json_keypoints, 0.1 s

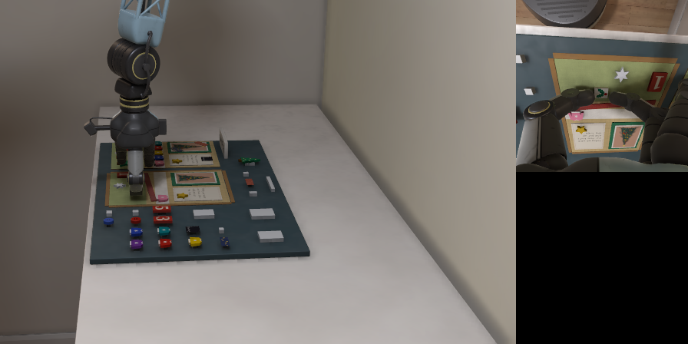R 471 176 875, 0 6 -100, 13 99 6, 22, tips 0 -24 158, 30 125 157, 0 21 160, -30 119 162. Camera 249 -1532 1542, 26 90 -34, 96 -27 3
{"arm": {"points": [470.0, 168.7, 994.5, 467.9, 155.0, 873.5, 473.2, 196.6, 876.0], "thumb": [0.0, -23.9, 157.9], "index": [30.3, 124.7, 156.8], "middle": [0.0, 21.5, 160.1], "ring": [-30.3, 118.6, 162.3]}}

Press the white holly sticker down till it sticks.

{"arm": {"points": [470.8, 166.9, 998.2, 469.6, 160.0, 877.3, 473.7, 192.1, 879.8], "thumb": [0.0, -19.1, 157.9], "index": [30.3, 125.7, 156.8], "middle": [0.0, 16.7, 160.2], "ring": [-30.3, 124.7, 157.2]}}
